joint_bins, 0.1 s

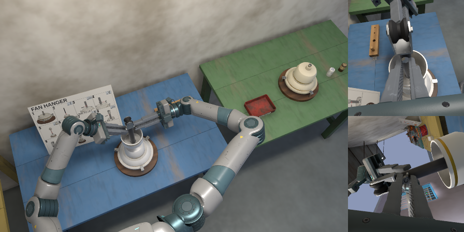R joints 75 86 -96 100 8 57 5, 532 -370 341, 33 94 -1, -46 16 -87, 13. L joints 74 -10 -57 73 88 -80 145, 552 -313 341, -23 -67 -71, -95 33 0, 12. Torso joints 690. Base. Camera -59 -17 1655, 34 -34 -88, -69 -73 2

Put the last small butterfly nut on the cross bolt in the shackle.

128 128 128 128 128 128 128 0 128 128 128 128 128 128 128 0 128 128 128 128
